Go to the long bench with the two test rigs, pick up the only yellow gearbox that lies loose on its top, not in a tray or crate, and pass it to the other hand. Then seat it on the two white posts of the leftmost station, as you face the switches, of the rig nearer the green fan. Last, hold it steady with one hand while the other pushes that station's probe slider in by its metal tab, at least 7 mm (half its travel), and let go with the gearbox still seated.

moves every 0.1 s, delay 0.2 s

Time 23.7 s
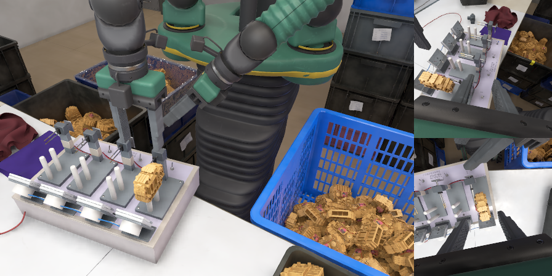C539 R465600371500600500593500464063e467510446 L476608403431572509526512596040e582509407

hold
hold
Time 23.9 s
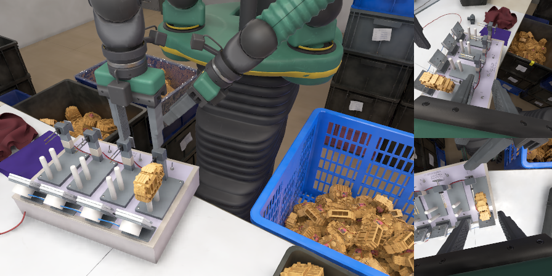C539 R465599371501600500593499464063e467510447 L476607403431572510526512596040e582509407

hold
L500499501
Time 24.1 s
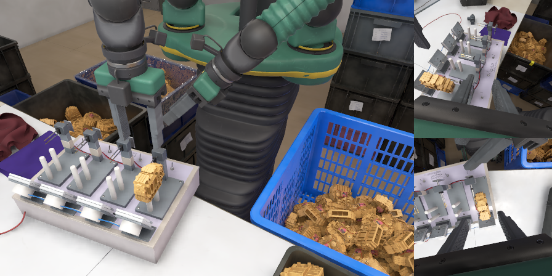C539 R465599371501600500593500464063e467510446 L476607403431572510526512596040e582509407

hold
hold
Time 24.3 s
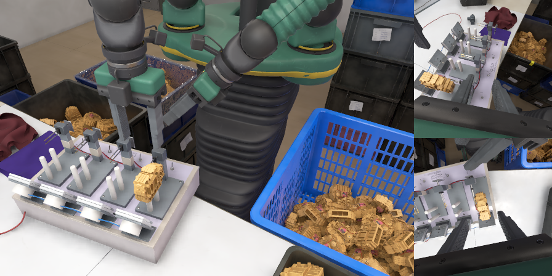C539 R465599371501600500593500464063e467510446 L476607403431572510526512596040e582509407

hold
hold
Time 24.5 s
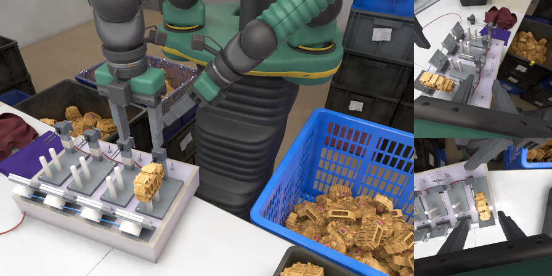C539 R465599371501600500593500464063e467510446 L476607403431571510526512596040e582509407

done
